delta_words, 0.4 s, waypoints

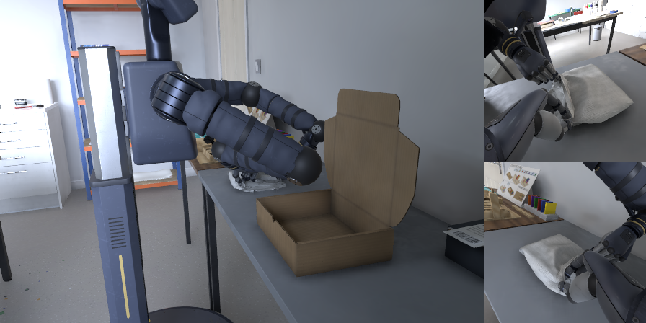R -16 403 1257, -11 91 41, 78 -18 61, 0, tips 16 41 123, 17 54 124, 7 45 62, -10 43 56, -22 42 51. L 127 402 1296, -12 91 41, 94 -3 34, 0, tips 17 -41 123, 18 -54 124, 7 -45 63, -10 -43 56, -22 -42 51. Base. Camera 433, -1 25 97, 100 4 0

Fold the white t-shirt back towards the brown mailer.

R right 0 open 4t499490502i498509502m500498507r500499507l500499505 L right 0 open 5t498509501i497492502m500500508r500502509l501503508
